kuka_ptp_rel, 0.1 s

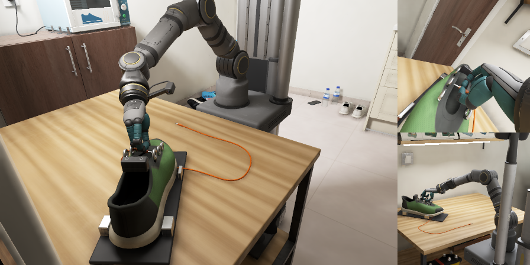R joints 7 35 14 82 65 33 -79, 633 162 907, 18 37 -91, 76 54 37, 0, tips 15 32 90, 16 46 91, 5 38 53. Torso joints 425. Base. Camera 893 537 1193, -66 -57 -48, -64 77 -4

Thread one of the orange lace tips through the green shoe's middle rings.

PTP_REL {A1 -0.08, A2 -0.14, A3 0.06, A4 0.19, A5 0.06, A6 -0.15, A7 -0.01}
SET_thumb({thumb_x 0.1, thumb_y -1.4, thumb_z 0.8})
